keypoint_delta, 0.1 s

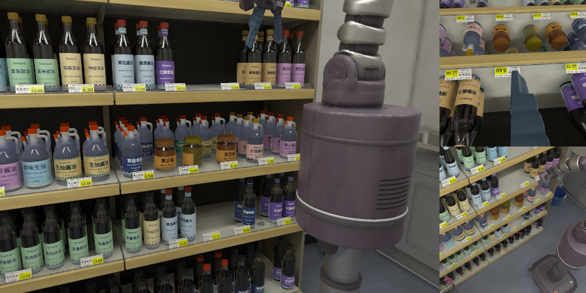R 115 -85 1298, -26 87 43, -85 1 -53, 116. Camera 1303, 0 24 97, 100 -1 0

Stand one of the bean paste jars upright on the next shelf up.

R501512500
